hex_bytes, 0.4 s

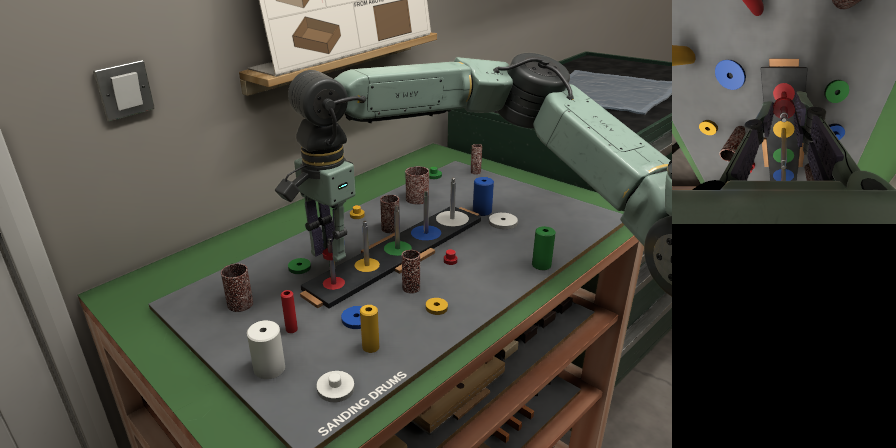R -44 482 806, 0 100 0, -65 0 76, 26. Base. Camera 579, -4 48 88, 100 7 0

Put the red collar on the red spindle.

7FE801A2A800800800D16800800800
